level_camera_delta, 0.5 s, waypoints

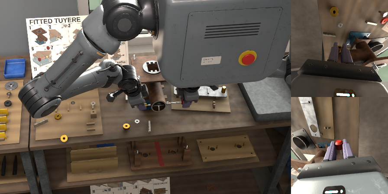R 201 1155 1184, -4 96 29, 15 30 -94, 24. L 30 1154 1158, 28 92 29, -15 -26 95, 15. Base. Camera 2075, 3 69 72, 100 -4 0

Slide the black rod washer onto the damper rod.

R495499498500499501477 L513499502501500497486 B500500500
